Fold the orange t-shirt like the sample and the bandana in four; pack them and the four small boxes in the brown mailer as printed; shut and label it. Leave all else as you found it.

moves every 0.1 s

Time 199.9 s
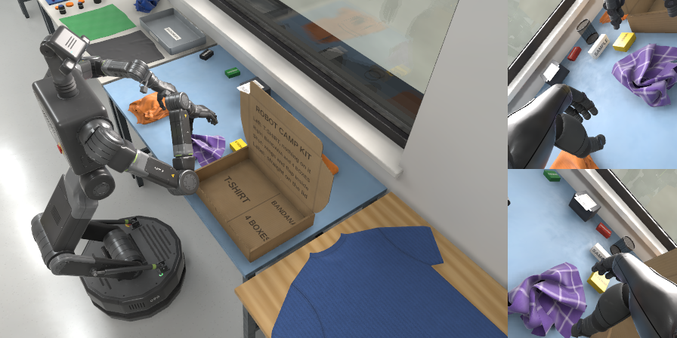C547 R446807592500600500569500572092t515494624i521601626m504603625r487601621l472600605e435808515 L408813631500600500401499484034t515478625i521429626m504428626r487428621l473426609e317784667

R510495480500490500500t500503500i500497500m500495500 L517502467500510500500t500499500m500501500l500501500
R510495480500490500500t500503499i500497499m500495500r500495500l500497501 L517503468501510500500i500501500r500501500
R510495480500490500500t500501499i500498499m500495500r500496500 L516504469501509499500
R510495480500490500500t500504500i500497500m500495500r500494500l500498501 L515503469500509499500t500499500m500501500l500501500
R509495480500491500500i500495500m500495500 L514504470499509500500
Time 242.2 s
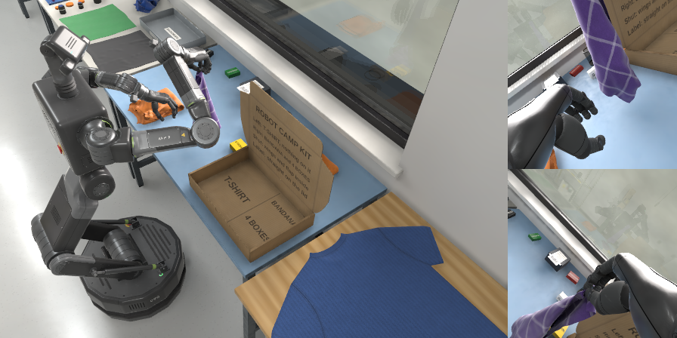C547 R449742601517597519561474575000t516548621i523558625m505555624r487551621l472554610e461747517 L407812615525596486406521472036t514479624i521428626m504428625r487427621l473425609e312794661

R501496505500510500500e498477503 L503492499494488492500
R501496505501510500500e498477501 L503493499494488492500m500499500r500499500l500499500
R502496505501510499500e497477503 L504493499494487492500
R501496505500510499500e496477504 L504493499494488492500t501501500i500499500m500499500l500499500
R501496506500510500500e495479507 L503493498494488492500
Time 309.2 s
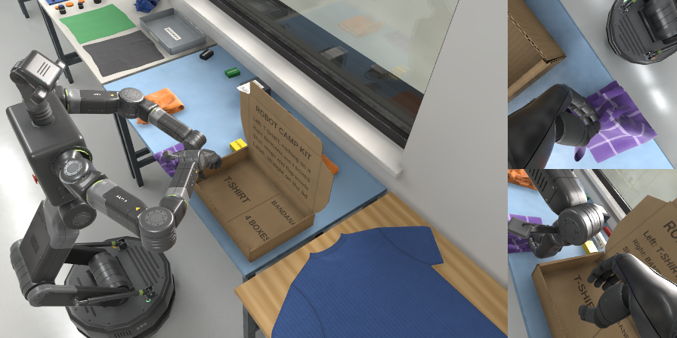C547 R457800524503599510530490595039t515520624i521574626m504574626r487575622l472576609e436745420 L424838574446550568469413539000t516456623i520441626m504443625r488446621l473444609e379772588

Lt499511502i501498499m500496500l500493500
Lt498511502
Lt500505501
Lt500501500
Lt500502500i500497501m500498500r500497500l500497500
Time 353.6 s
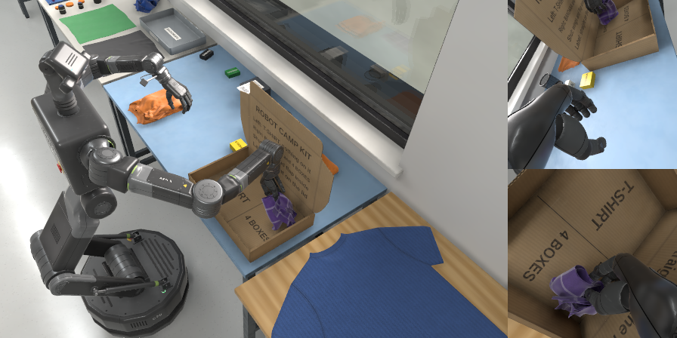C547 R523822508545575451457566562000t517547621i526557626m503553624r487549621l472551610e465763461 L419805620500600501409500542043t514482625i521424625m504424625r487423622l473421609e324773649

R495509505490501494500
R495510506490501494500e503501514
R494512507490501494500
R494513507489501495500
R493514508489501497500
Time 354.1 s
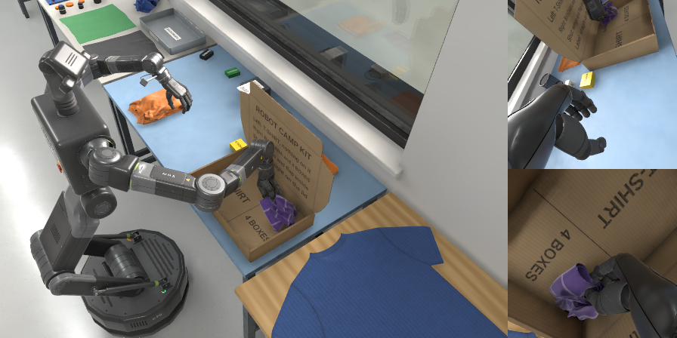C547 R521828511550559437466581548000t517548621i526557626m503553624r487549621l472551610e466765468 L419805620500600501409500542043t514482625i521424625m504424625r487423622l473421609e324773649

R493515509489500498500
R492515509489500499500
R492515508490500500500
R494511507492500500500
R495508505495500500500
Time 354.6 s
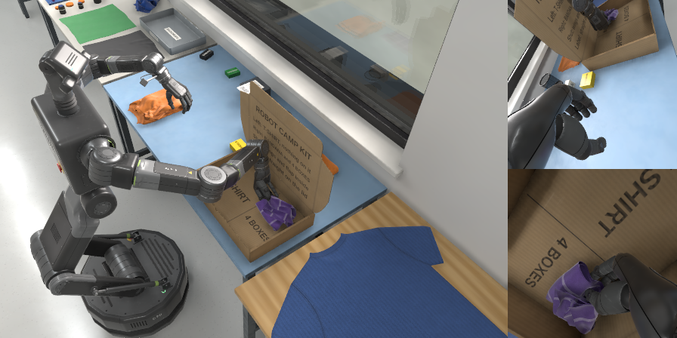C547 R518835515551546427467588533000t517548621i526557626m503553624r487549621l472551610e466770481 L419805620500600500409500542043t514482625i521424625m504424625r487423622l473421609e324773649

R496504503498499500500t501516492i494484493m502495498r500502500l500502500
R498501501499499500500t499501500i495492497m501500500r500506500l500505500
Rt498490503i496498499m501503501r500508500l500505500
Rt498488503i497499499m500504501l500505500
Rt499489502l500505500
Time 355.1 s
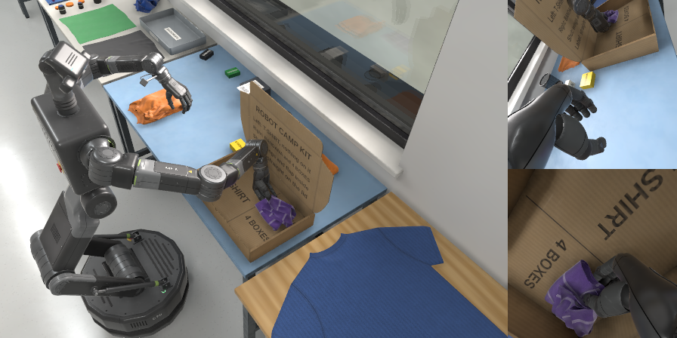C547 R517836516551545427466589531003t515538624i521557625m504557625r487557621l472557610e465771483 L419805620500600500409500542043t514482625i521424625m504424625r487423622l473421609e324773649

Ri499502500m500503500r500502500l500504500
Rt500497500i500503500m500503500r500503500l500504500
hold
Rm500501500
Rt500498500i500503500m500502500r500503500l500503500
Rt500497500m500503500r500503500l500503500
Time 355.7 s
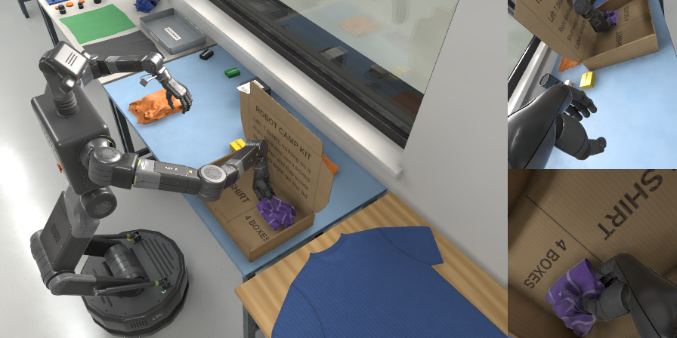C547 R517836516551545427466589531013t515533624i521561625m504561626r487561621l472563610e465771483 L419805620500600500409500542043t514482625i521424625m504424625r487423622l473421609e324773649

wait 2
Rt500498500i500503500m500502500r500503500l500503500
Rt500497500m500503500
hold
Rm500501500
hold
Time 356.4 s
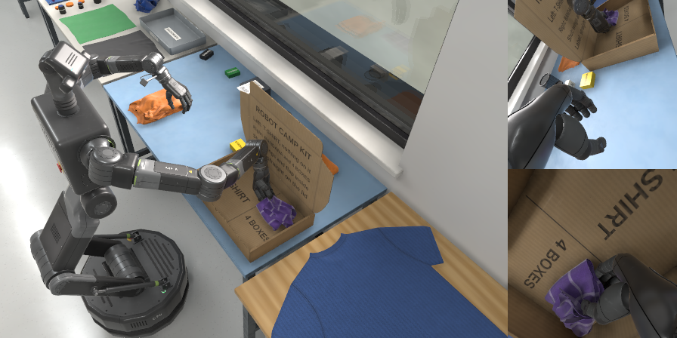C547 R517836516551545427466589531021t515528624i521565625m504565626r487565621l472567610e465771483 L419805620500600500409500542043t514482625i521424625m504424625r487423622l473421609e324773649

hold
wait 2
R496498504503501500500i500501500r500501500l500501500
R491498509506503500500t500499500m500501500
R488496512509504499500
R488494513511505499500m500500499
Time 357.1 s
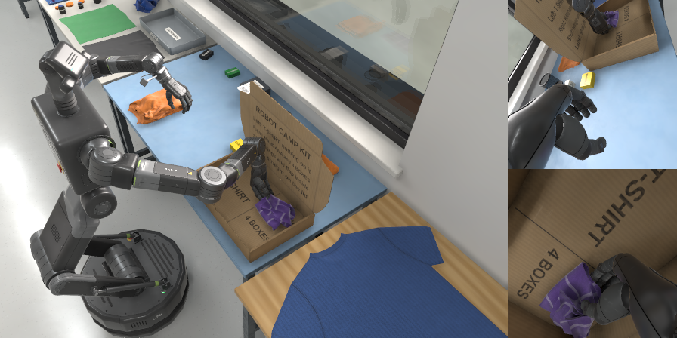C547 R514836520549552430468586541023t515528624i521566625m504566626r487566621l472568610e465771481 L419805620500600500409500542043t514482625i521424625m504424625r487423622l473421609e324773649

R490490511512506503500m500499500
R492485507513507506500r501498500l500499500
R493481503513508507500t501504499i500497499m500499500r501494500l500494500
R494479500513508507500t501509498i500495499m500498499r500494500
R495481497512508507500t500501500i500499500m500499500r500501500l501500500
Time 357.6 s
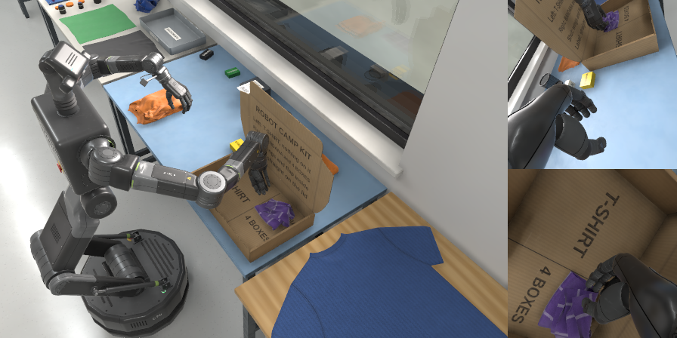C547 R509828523533572439467569564015t515533623i521562625m504564625r488561621l472563610e466768474 L419805620500600500409500542043t514482625i521424625m504424625r487423622l473421609e324773649

R496484496512509506500t500500501m500499500r500499500l501499500
R496487495511511504500t500505499i500497499m500497499r500502500l500502500
R497489494511513502500t500498500i500501500m500499500e498495480
R498490493510514501500t500502500i500498500m500499500r500501500
R498489492510513501500t500497501i500501501r500499500l500499500
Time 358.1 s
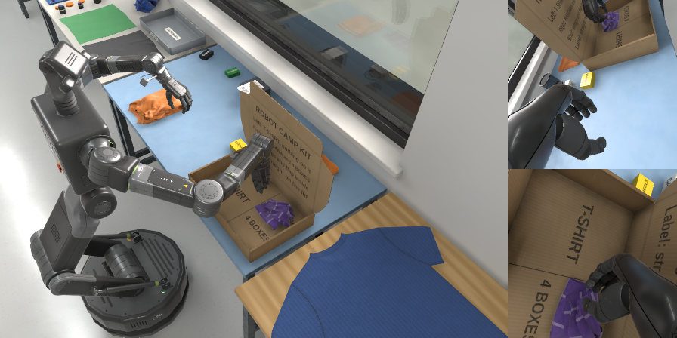C547 R508822521516585450480553583014t515533624i521562625m504563625r488563621l472565610e465766463 L419805620500600500409500542043t514482625i521424625m504424625r487423622l473421609e324772649

R498490492510513501500t500501500
R499491492511513501500t501507498i500497499m500498499
R499492491511513501500t500501500i500499500m500501500r500499500
R499493490510513502500t500504499i500497499m500499500r500499500l500499500
R499494490510513502500t499496501i500501500m500501500
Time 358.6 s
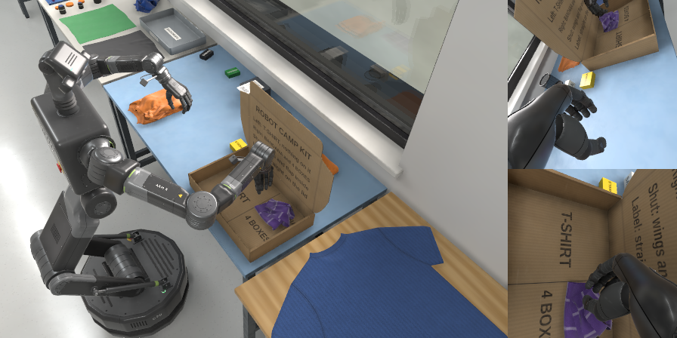C547 R507819516503594465501535594009t515536623i521560625m504562625r488561621l472563610e461766451 L419805620500600500409500542043t514482625i521424625m504424625r487423622l473421609e324772649

R500495490510513501500t500504499i500497499m500498500r500498500l500498500
R500495490510513501500t500497502i500500501m500499501
R500496490510513501500t500501500i500501500m500501500
R499498490509513499500t501510497i499496499m500497499
R499498491508514498500t500501500i499500500m500499500r500499500l500499500
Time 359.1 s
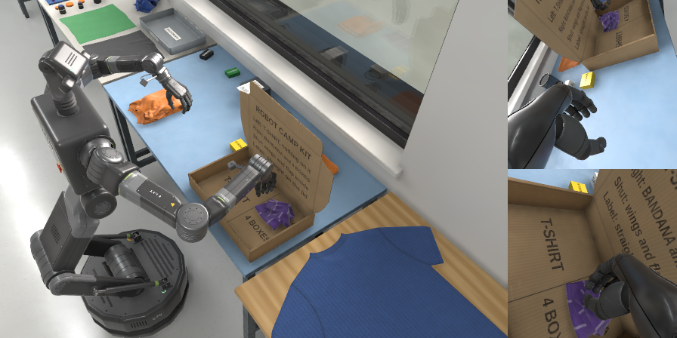C547 R507818512497598482524518595003t516541622i521558624m504560624r488560621l472562610e456765439 L419805620500600500409500542043t514482625i521424625m504424625r487423622l473421609e324773649

R499499491506515497500t500503499i500498500m500498500
R500499490506515496500t499494502i501502501m500500501
R501499490506515496500t500498500
R501499490506515497500t500505499i500498499m500499499r500499500l500499500
R502500489505515497500t500498501i500501500m500499500
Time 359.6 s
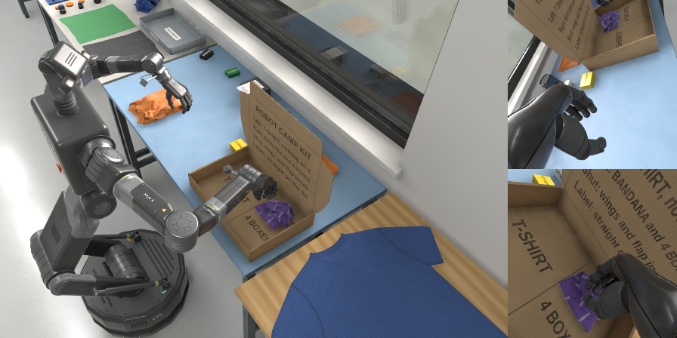C547 R508818507499600494551506586003t515540623i521558624m504559625r488558621l472560610e450761429 L419805620500600500409500542043t514482625i521424625m504424625r487423622l473421609e324773649

R502501488505516496500t500503499i500498499m500498499
R502502489506516496500t500496502i500501501m500499501
R502502489506515496500t500499500i500501500m500501500r500499500l500499500
R502502490505513497500t501507498i500498499m500499499
R502502491505512497500t500499500i500498500m500498500
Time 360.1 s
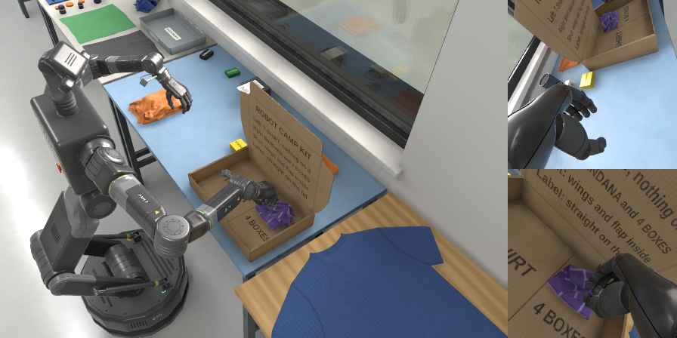C547 R510819501505600504572494569001t516541623i521558624m504558624r488557621l472559610e444757422 L419805620500600501409500542043t514482625i521424625m504424625r487423622l473421609e324773649

R501502493504510498500t500505499i500498500m500498500
R501501495502507498500t501511496i499495498m500497499
R500500498501503499500t500497502i500500501m500500501
Rt500497501i500501501m500500501
hold
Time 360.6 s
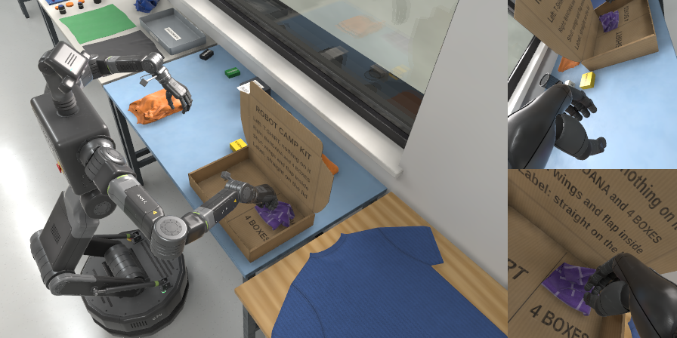C547 R510820500508599506578490562000t515541623i521557625m504556625r488557621l472559610e442756420 L419805620500600501409500542043t514482625i521424625m504424625r487423622l473421609e324773649

Rt500496501
R500501500i500499500
R504510500
R508520500499499501500
R510525501498498501500
R511525501498497501500r500499500
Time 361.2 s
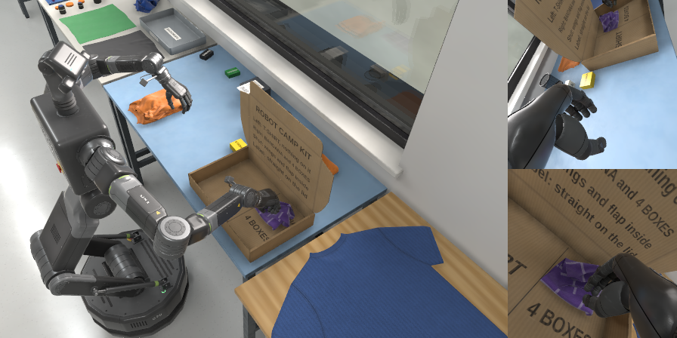C547 R514827499507600505577492563003t515538624i521556625m504556625r488557621l472559610e445760423 L419805620500600501409500542043t514482625i521424625m504424625r487423622l473421609e324773649

R511524501499497501500
R510523501499498501500
R506517500e506506508
R501512500
R500508500
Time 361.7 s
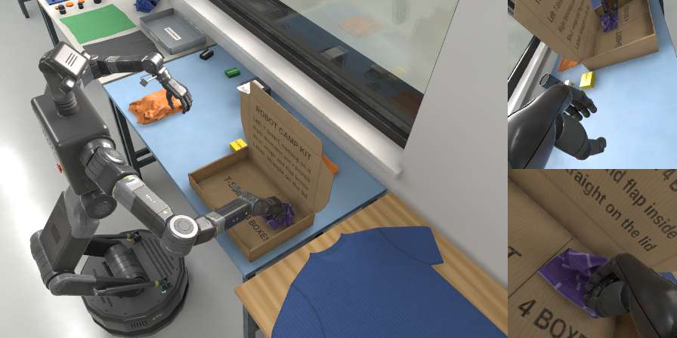C547 R518839500505600504575494566003t515538625i521556625m504556625r488556621l472559610e448765428 L419805620500600501409500542043t514482625i521424625m504424625r487423622l473421609e324773649

R499509500
R499509500
R499509501t500498500i500503500m500502500r500503500l501502500
Rt499497500m500503500
R500502501t499495500m500504500r500503500l500502500
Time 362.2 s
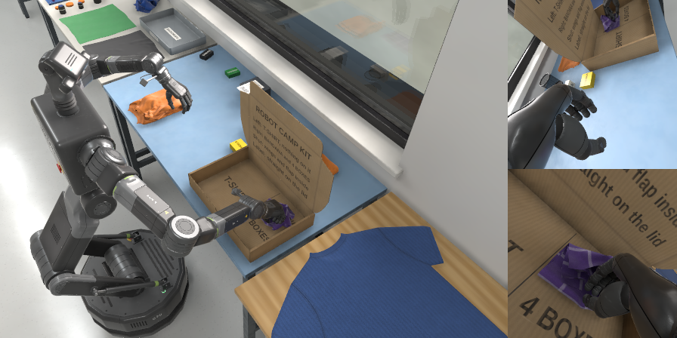C547 R518843500505600504575494566004t515538624i521558625m504557625r488558621l473560610e448767429 L419805620500600501409500542043t514482625i521424625m504424625r487423622l473421609e324773649

Rt499493500i500503500m500505500r500505501l500503500
R500500500t500492500m500505500
R500500500t500490500i500505500m500507500r500507500l500505500
R500500501t500490501m500506500r500506500
R500499501t500488501i500505500m500508500r500508500l500505500
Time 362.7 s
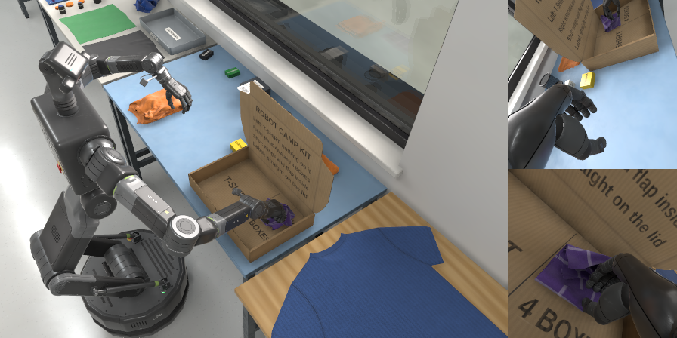C547 R518843500505600504575494566018t515530623i521563625m504565625r488565621l472566610e448767429 L419805620500600501409500542043t514482625i521424625m504424625r487423622l473421609e324773649

R500499501t500488501i500505500m500508500r500506500l500505500
Rt499489501i500505501m500508501r500503500l500505500
R501499501t499489501i500506501m500507501r500502500l500505500
Rm501506500r500502500
R500500501t500491500i500505500m501506500r500504500l500505500
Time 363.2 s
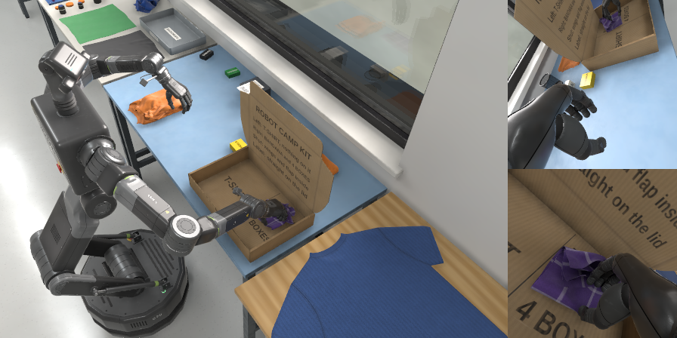C547 R519843501505600504575494566040t515517624i521570626m504575625r488571622l472573610e449768430 L419805620500600501409500542043t514482625i521424625m504424625r487423622l473421609e324773649

R500500502i500505499m500505500
R500499502t500494499i500507499m500506500r500505500l500505500
Ri500506500
R501499501t501495500i500505501m500505501r500505500l500505500
Rt501502501
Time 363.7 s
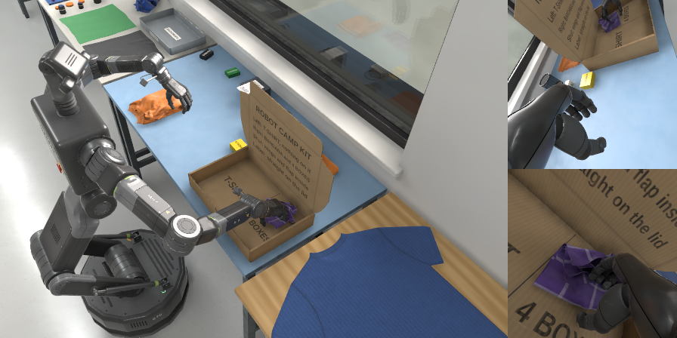C547 R519843501505600504575494566057t515509624i521579625m505583625r488578622l472580610e449768430 L419805620500600501409500542043t514482625i521424625m504424625r487423622l473421609e324773649

R500498501t500501501i500504500m499504500r500505500l500505500
R500498502t500503501
Rt500499500i500505500m499505500r500505500l500505500
R500499501m500501500
R500499501t500496500i500504500r500504500l500504499
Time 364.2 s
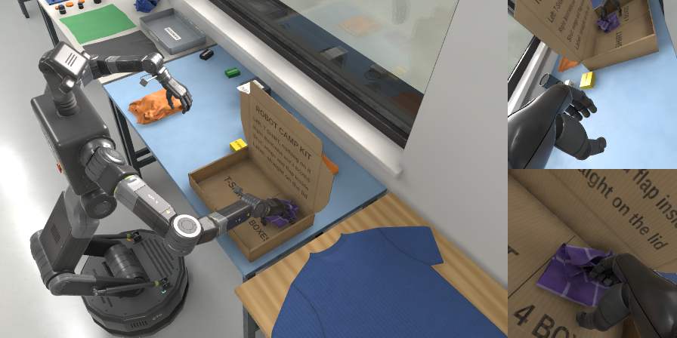C547 R520843502505600504575494566062t515509625i521584626m504588625r488585622l472588610e449768431 L419805620500600501409500542043t514482625i521424625m504424625r487423622l473421609e324773649

Rt500496500i500504500m501500500r500504500
R500499501t500496500i500503500m500501500l500502499
Rt500497499
Rt500495499i500503500m500503500r500503500l500503499
hold
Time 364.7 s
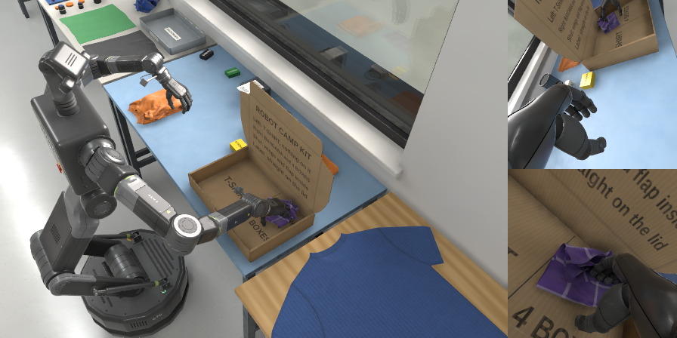C547 R520843502505600504575494566069t515504624i521588626m504589625r488589622l472591608e449769431 L419805620500600501409500542043t514482625i521424625m504424625r487423622l473421609e324773649

Rt500498500
R500498501t500501500
Rt500499501i500503500m500503500r500503500l500502499
Rl500503499
Rt500498500
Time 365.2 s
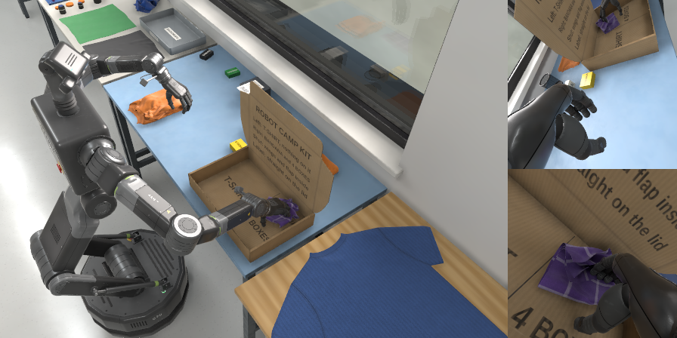C547 R520843502505600504575494566076t515501625i521592626m504593625r488593622l472595607e450769431 L419805620500600501409500542043t514482625i521424625m504424625r487423622l473421609e324773649

Rr500501500
Rt500497500i500503500m500503500r500503500l500502499
R500499501r500503500
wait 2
Rt500497500i500503500m500504500r500503500l500502499
R499498501
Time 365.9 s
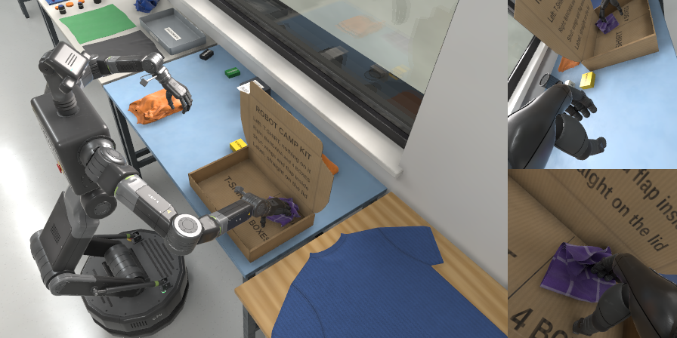C547 R521843502505600504575494566086t515496625i521597626m504597625r488598622l472598605e450769432 L419805620500600501409500542043t514482625i521424625m504424625r487423622l473421609e324773649

hold
Rr500501500
Rt500497500i500503500m500503500r500503500l500502499
R500499501r500503500
hold
hold
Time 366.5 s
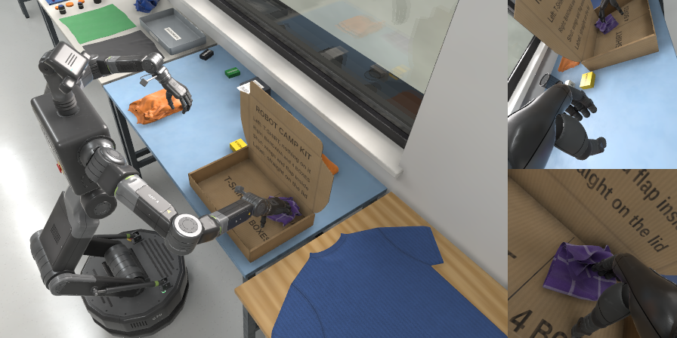C547 R521843503505600504575494566094t514492624i521601626m504601625r487602622l472601604e450769432 L419805620500600501409500542043t514482625i521424625m504424625r487423622l473421609e324773649

Rt501498499i500503499m500503500r500503500l500503499
hold
R500498501
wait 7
R499499500
hold
hold
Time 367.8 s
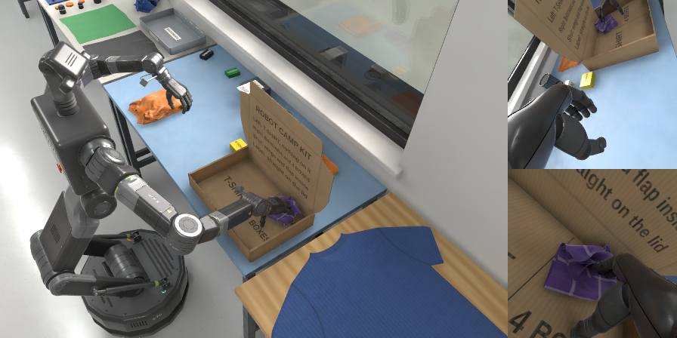C547 R521843503505600504575494566096t515490623i521603625m504604625r487604622l472602604e450769432 L419805620500600501409500542043t514482625i521424625m504424625r487423622l473421609e324773649

hold
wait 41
R500499501498500503500t500501501i500499500m500498500r500498500l500499500
R500498501495500506500t500503501m500497500l500498501
R501498502494500507500t500508502m500499500r500495500l500497501
R501498502494500507500t500513502i499500500m500499500
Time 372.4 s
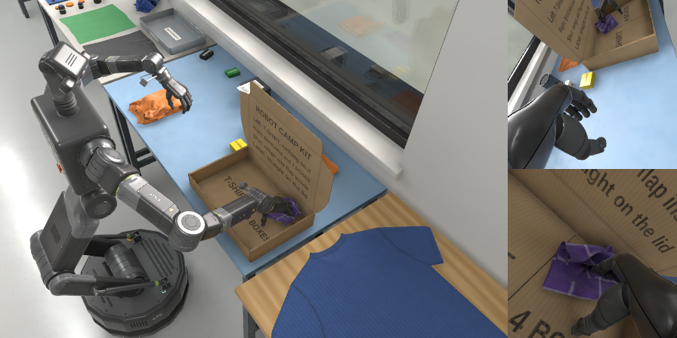C547 R521843503497600498575504566090t515495625i521598626m504602625r488601622l473597606e452770435 L419805620500600501409500542043t514482625i521424625m504424625r487423622l473421609e324773649

R499498502495500505500t500503500i500501499m500496500r500497500
R498499500497500503500t500501499i500501499m500494500r500496500l500501500
R497500499498500502500i500501499
R497500498497500503500t500503500i500500499m500494501r500495500l500499501
Rt500501500i500497499m500499501r500499500l499500500
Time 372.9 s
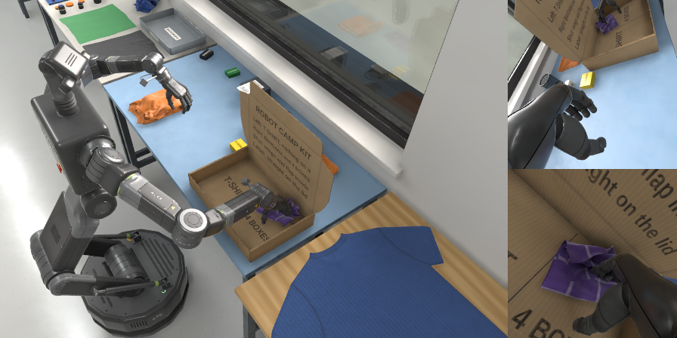C547 R521842503492599492575511565080t515500625i521595627m504596625r488595622l473595607e454770438 L419805620500600501409500542043t514482625i521424625m504424625r487423622l473421609e324773649

R497501499498500502500t500509501i500503499m500497500r500499500l500499500
R497501498498500503500t500501500i500507498r500498500l500498501
R497501498497500503500t500503500i500501499m501495500r500495500l500496502
R498501498497500503500t499501499i501493499m501494500
R498501499i501490499r500495500l500496501
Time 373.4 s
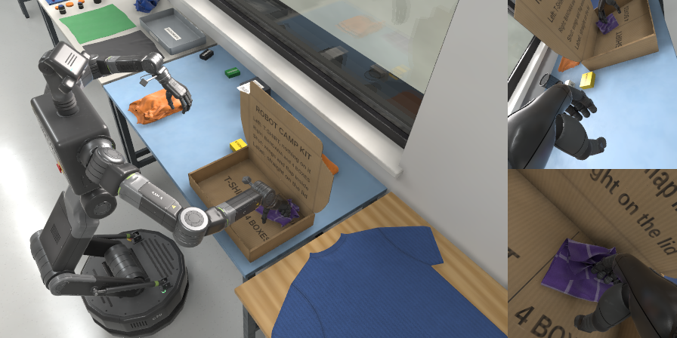C547 R520841503488599489574516565073t515505624i521594625m504592625r488590622l473590609e454770439 L419805620500600501409500542043t514482625i521424625m504424625r487423622l473421609e324773649

R497501499498500503500t500503500i500489500m500495501r500495500
R497501498497500503500t500505500i500494500m500495500r500495500l500496500
R497501498497500503500t500505500i500494500m500495500r500495500l500497500
R497501498t500504500i500495500m500495500r500495500l500496500
R497501498498500502500t500504500i500495500m500495501r500495500
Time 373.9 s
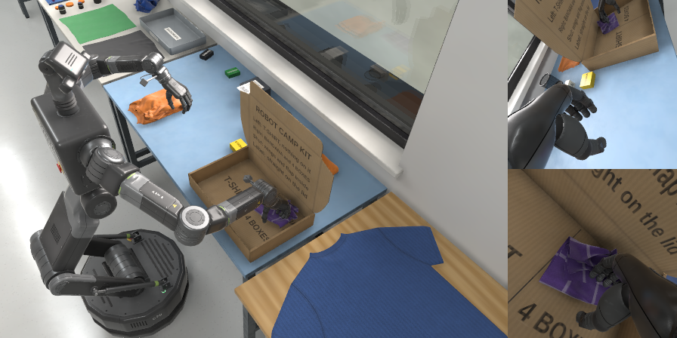C547 R519841502485598487574520564059t515510624i521584625m504586625r488582622l473583610e455770440 L419805620500600501409500542043t514482625i521424625m504424625r487423622l473421609e324773649

R497501497497500503500t500504500i500495500m500495501r500495500l500496500
R496501497t500504500i500495500m500495500
R496502497498500502500t500504500i500495500m500495500r500495500l500497500
R496502497498500503500t500504500i500495500m500495500l500497500
R496501498498500503500t500504500i500495500m500495500r500495500l500497500
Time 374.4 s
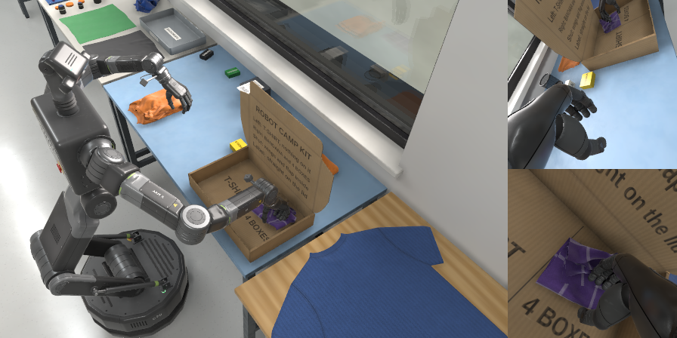C547 R518841501481597483573526564045t515516624i521576625m504578625r488575622l473578609e456770441 L419805620500600501409500542043t514482625i521424625m504424625r487423622l473421609e324773649

R496501497497500502500t500504500i500495500m500496500l500497500
R497501497497500502500t500504500i500495500m500496500r500496500l500497500
R497501497498500502500t500504500i500496500m500496500l500496500
R496501498498500502500t500504500i500496500m500496500r500496500l500496500
R496501498498500502500t500504500i500496500m500496501l500496500
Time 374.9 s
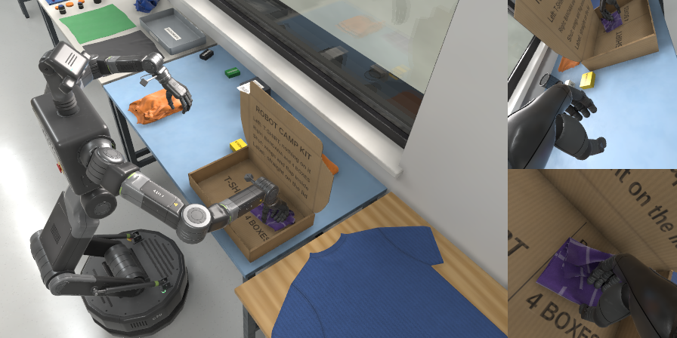C547 R517842500477595480572530563033t515522624i521570625m504571625r488570622l473573609e456770442 L419805620500600501409500542043t514482625i521424625m504424625r487423622l473421609e324773649

R497501498498500502500t500504500i500496500m500496501r500496500l500496500
R497501497498500502500t500504500i500496500m500496500l500496500
R496500497499499502500t500505500i500497500m500496500r500497500l500496500
R496496497501497499500t500503499i500499500m500499500r500496500l500496500
R496493496504494496500t501510497i500495499m500497499r500495500l500494500
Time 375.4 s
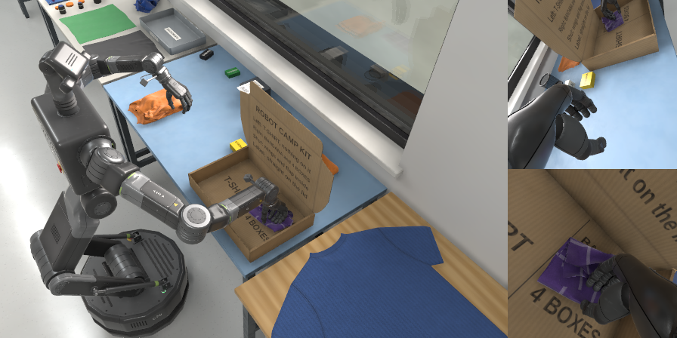C547 R516841499477595479569531565021t515528624i521565625m504566625r488564622l472566610e456770441 L419805620500600500409500542043t514482625i521424625m504424625r487423622l473421609e324773649

R496490496506492494500t500501500i500499500m500498500r500499500l500499500
R495490496507491494500t500502500i500499500m500499500r500497500l500497500
R496489496507492495500t500510497i500495498m500497499
R496490496506492495500t499501501i500498501m500498501r500499500l500499500
R496490497506492494500t500502500i500499500m500499500r500498500l500498500
